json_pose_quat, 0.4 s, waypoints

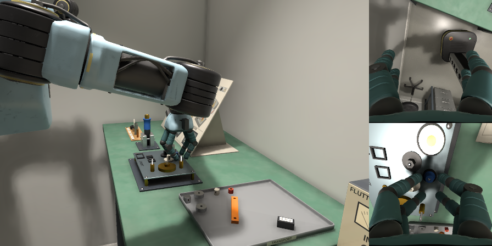R 486 -7 50, 0 0 -100, 99 -16 0, 24, tips 19 -21 131, 19 19 131, -19 17 131, -19 -16 131. L 281 382 273, 0 0 -100, 0 -100 0, 112, tips 19 66 131, 19 -66 131, -19 -66 131, -19 66 131. Base. Camera 11 -693 373, 57 78 -26, 81 -58 2
{"right": {"position": [0.486, -0.007, 0.050], "rotation": [0.001, 0.762, 0.647, -0.002], "gripper": 0.024, "thumb": [0.019, -0.021, 0.131], "index": [0.019, 0.019, 0.131], "middle": [-0.019, 0.017, 0.131], "ring": [-0.019, -0.016, 0.131]}, "left": {"position": [0.281, 0.382, 0.273], "rotation": [0.001, 1.000, 0.001, -0.001], "gripper": 0.112, "thumb": [0.019, 0.066, 0.131], "index": [0.019, -0.066, 0.131], "middle": [-0.019, -0.066, 0.131], "ring": [-0.019, 0.066, 0.131]}, "base": [0.000, 0.000, 0.000]}

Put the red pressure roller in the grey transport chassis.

{"right": {"position": [0.486, -0.010, 0.056], "rotation": [0.001, 0.774, 0.634, -0.003], "gripper": 0.023, "thumb": [0.019, -0.020, 0.131], "middle": [-0.019, 0.019, 0.131], "ring": [-0.019, -0.019, 0.131]}, "left": {"position": [0.281, 0.383, 0.273], "rotation": [0.000, 1.000, 0.001, -0.001]}}
